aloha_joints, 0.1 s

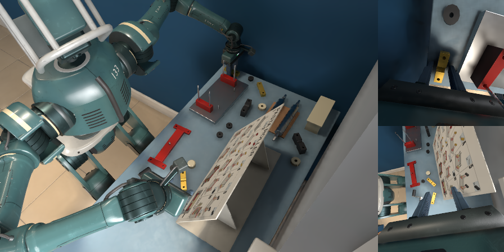R joints 103 44 -88 96 -55 75 -40, 457 -90 278, -7 57 -82, 100 5 -5, 50. L joints 88 113 -111 99 -93 67 -17, 210 606 13, 0 0 -100, -5 -100 0, 38. Torso joints 325. Base. Camera 698 -301 950, -40 45 -80, 81 59 -7
[1.529, 1.971, -1.930, 1.727, -1.618, 1.178, -0.288, 0.34, 1.793, 0.775, -1.530, 1.684, -0.968, 1.306, -0.692, 0.46, 0.325, 0.000, 0.000, 0.000]

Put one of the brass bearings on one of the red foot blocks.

[1.529, 1.973, -1.928, 1.728, -1.618, 1.179, -0.283, 0.34, 1.793, 0.775, -1.530, 1.684, -0.968, 1.306, -0.692, 0.46, 0.325, 0.000, 0.000, 0.000]
